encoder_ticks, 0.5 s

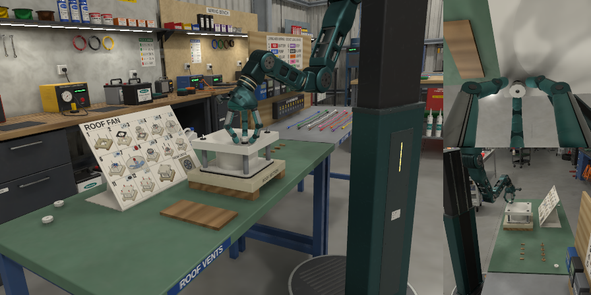R joints -98 23 92 -9 -75 -168, 30 483 991, 0 0 -100, -9 -100 0, 36, tips 0 -27 152, 23 13 152, -23 13 152. Torso joints 812. Base. Camera -839 1012 1233, 86 -44 -26, -47 -88 -6
933,2306,3092,1945,1191,142,36,0,-27,152,23,13,152,-23,13,152,812,0,0,2048

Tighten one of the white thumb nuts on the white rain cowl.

936,2308,3089,1954,1190,134,30,0,-24,152,21,12,152,-21,12,152,812,0,0,2048
